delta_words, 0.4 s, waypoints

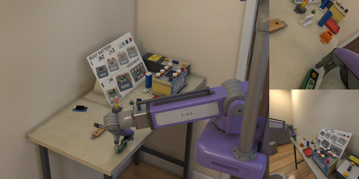R -55 1221 1577, 0 100 0, 45 0 89, 51, tips 15 0 122, 15 95 121, 6 36 86, -8 32 79, -18 32 70. Base. Camera 1245, 0 50 86, 100 0 0

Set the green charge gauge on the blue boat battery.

R down 3 close 3t500503500i500497501m500501501r500500500l500500500 B500500500
